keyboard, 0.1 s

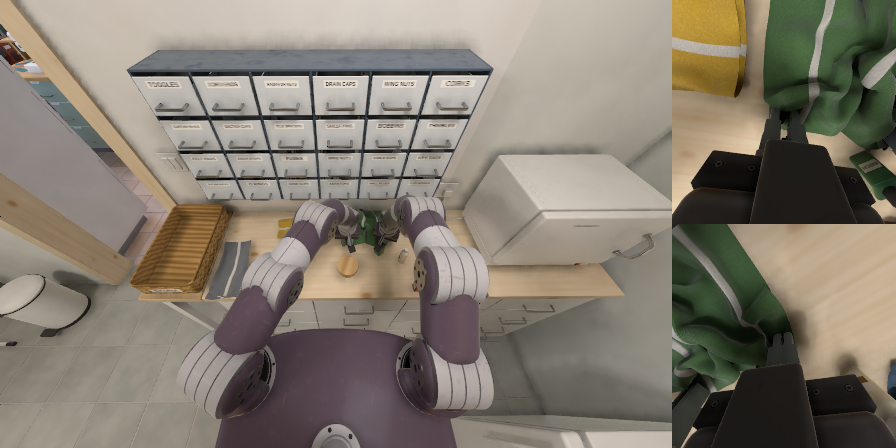R 213 814 555, 10 96 25, 94 0 -35, 2. L 43 814 553, 0 98 22, 100 0 0, 14. Base. Head 0 52. Camera 830, 0 78 62, 100 0 0

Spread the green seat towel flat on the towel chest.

L> d1 x3
